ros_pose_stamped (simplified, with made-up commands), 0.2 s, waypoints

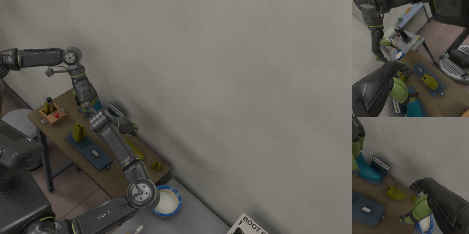R 464 27 191, 0 -2 -100, 99 10 0, 82, tips 15 -1 124, 21 95 126, 4 95 125, -12 96 122, -28 97 106. L 419 224 185, -1 -1 -100, 6 100 -1, 50, tips 15 -14 124, 24 -79 125, 6 -80 125, -10 -40 66, -22 -39 60. Camera -80 -638 1419, 50 39 -77, 76 -63 17
right_pose: {position: {x: 0.4645, y: 0.0266, z: 0.1912}, orientation: {x: 0.671, y: 0.742, z: -0.009, w: 0.006}}
right_gripper: {position: 0.0815}
right_thumb: {thumb_x: 0.0151, thumb_y: -0.0015, thumb_z: 0.1244}
right_index: {index_x: 0.0210, index_y: 0.0949, index_z: 0.1257}
right_middle: {middle_x: 0.0041, middle_y: 0.0952, middle_z: 0.1252}
right_ring: {ring_x: -0.0124, ring_y: 0.0956, ring_z: 0.1216}
right_little: {little_x: -0.0282, little_y: 0.0966, little_z: 0.1063}
left_pose: {position: {x: 0.4187, y: 0.2235, z: 0.1847}, orientation: {x: -0.031, y: -1.000, z: 0.005, w: 0.004}}
left_gripper: {position: 0.0503}
left_thumb: {thumb_x: 0.0151, thumb_y: -0.0141, thumb_z: 0.1242}
left_index: {index_x: 0.0240, index_y: -0.0791, index_z: 0.1254}
left_middle: {middle_x: 0.0060, middle_y: -0.0797, middle_z: 0.1253}
left_ring: {ring_x: -0.0097, ring_y: -0.0404, ring_z: 0.0660}
left_little: {little_x: -0.0216, little_y: -0.0387, little_z: 0.0599}

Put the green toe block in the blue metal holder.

right_pose: {position: {x: 0.4890, y: 0.0309, z: 0.1561}, orientation: {x: 0.648, y: 0.762, z: -0.007, w: 0.012}}
right_gripper: {position: 0.0819}
right_thumb: {thumb_x: 0.0152, thumb_y: -0.0018, thumb_z: 0.1244}
right_index: {index_x: 0.0210, index_y: 0.0948, index_z: 0.1257}
right_middle: {middle_x: 0.0040, middle_y: 0.0952, middle_z: 0.1248}
right_ring: {ring_x: -0.0124, ring_y: 0.0954, ring_z: 0.1216}
right_little: {little_x: -0.0281, little_y: 0.0974, little_z: 0.1064}
left_pose: {position: {x: 0.4257, y: 0.2288, z: 0.1943}, orientation: {x: 0.096, y: -0.995, z: 0.006, w: 0.004}}
left_thumb: {thumb_x: 0.0151, thumb_y: -0.0142, thumb_z: 0.1242}
left_index: {index_x: 0.0240, index_y: -0.0790, index_z: 0.1254}
left_middle: {middle_x: 0.0060, middle_y: -0.0798, middle_z: 0.1252}
left_little: {little_x: -0.0214, little_y: -0.0386, little_z: 0.0599}
